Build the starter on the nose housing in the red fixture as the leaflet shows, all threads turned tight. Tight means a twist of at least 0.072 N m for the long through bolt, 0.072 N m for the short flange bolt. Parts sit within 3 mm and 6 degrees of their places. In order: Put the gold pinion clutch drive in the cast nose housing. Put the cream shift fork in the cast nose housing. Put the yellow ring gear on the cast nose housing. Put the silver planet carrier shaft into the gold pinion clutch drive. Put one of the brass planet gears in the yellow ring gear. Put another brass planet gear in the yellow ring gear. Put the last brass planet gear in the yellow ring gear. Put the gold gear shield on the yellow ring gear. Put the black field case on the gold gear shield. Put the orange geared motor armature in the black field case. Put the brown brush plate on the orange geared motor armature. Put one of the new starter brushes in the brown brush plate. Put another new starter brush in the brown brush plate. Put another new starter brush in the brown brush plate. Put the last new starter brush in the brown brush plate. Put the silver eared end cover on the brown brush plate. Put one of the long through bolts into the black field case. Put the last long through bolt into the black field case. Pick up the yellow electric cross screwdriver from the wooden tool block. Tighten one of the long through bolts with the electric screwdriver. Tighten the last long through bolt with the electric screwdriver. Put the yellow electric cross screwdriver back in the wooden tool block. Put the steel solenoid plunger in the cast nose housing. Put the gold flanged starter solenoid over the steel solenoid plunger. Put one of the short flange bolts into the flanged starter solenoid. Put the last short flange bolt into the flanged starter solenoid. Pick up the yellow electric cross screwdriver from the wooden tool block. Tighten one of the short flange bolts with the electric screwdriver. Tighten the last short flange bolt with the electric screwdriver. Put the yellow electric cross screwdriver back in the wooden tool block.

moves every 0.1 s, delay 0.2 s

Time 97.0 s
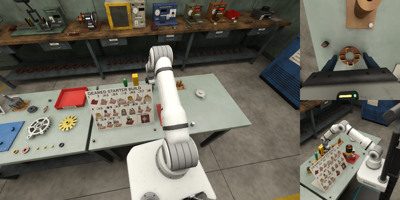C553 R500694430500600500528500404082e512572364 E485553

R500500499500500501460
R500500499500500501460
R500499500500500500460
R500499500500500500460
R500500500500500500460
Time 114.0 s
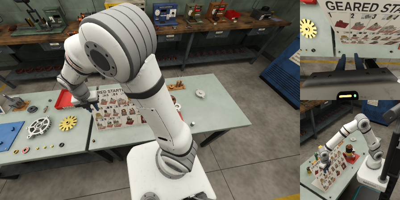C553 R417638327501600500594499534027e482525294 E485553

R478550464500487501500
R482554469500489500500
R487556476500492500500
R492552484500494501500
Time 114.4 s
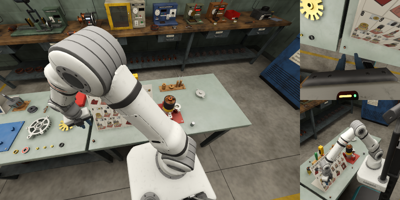C553 R407656312500600500585500552027e468534292 E485553

R496546490
R498536494
R499526497500499500500
R500516500
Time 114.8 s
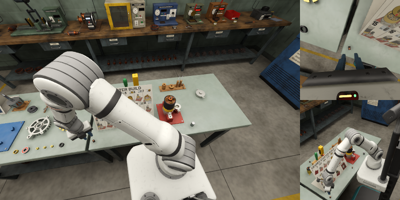C553 R404678306500600500582500558027e456544293 E485553

R500507500
hold
R500499500
hold
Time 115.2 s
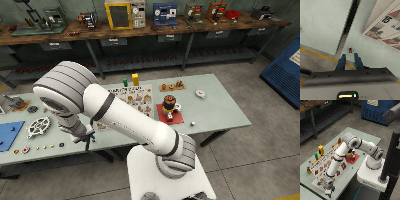C553 R403682305500600500581500559027e454547293 E485553

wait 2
R500506500
R501513500
R501520501
R501522501
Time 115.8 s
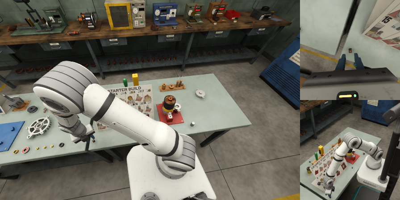C553 R403683306500600500581500559027e453548293 E485553

R501518501
R500513500
R500506500
hold
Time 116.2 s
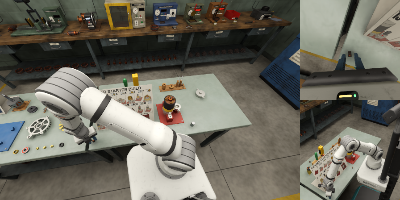C553 R404691306500600500581500559027e449553295 E485553

hold
R500499500499500500473
hold
R500500500500500500500
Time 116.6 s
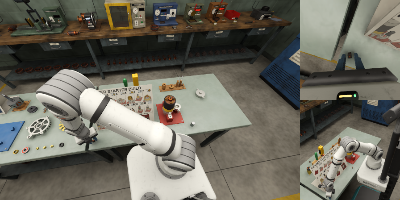C553 R404692306500600500581500559024e449553295 E485553

hold
hold
hold
R500499500
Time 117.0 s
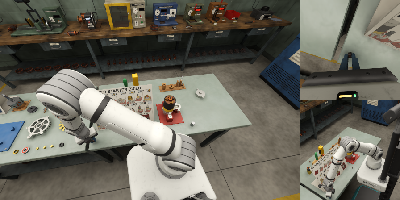C553 R404692306500600500581500559011e449553295 E485553

R500491500
R500480500
R500465501
R501453502
R504443506
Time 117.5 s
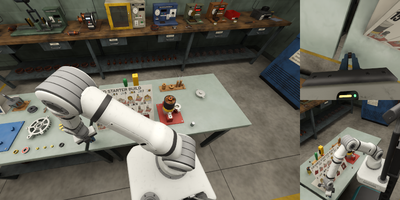C553 R404685306500600500581500559011e453548294 E485553

R508438512500501500500
R512438520500502500500
R516441526
R521446531500503499500
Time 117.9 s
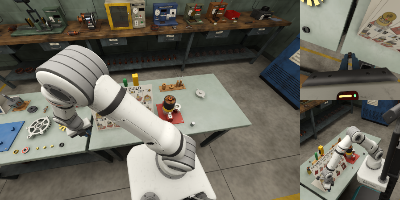C553 R407661310499600500582501558011e467535293 E485553

R526451536500504499500
R531456539500504499500
R535461541500504500500
R539465541500504500500
